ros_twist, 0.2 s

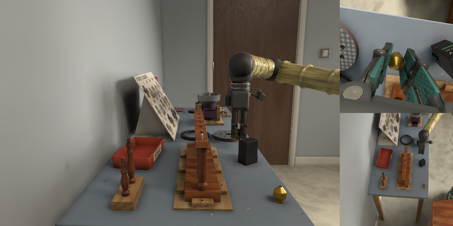R 583 -240 69, 1 0 -100, 17 99 0, 24. Camera 759 612 321, 7 -98 -21, -100 -7 -3

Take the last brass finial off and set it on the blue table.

twist: {linear: {x: -0.038, y: -0.005, z: -0.128}, angular: {x: -0.02, y: 0.02, z: -0.65}}
gripper: {position: 0.015}
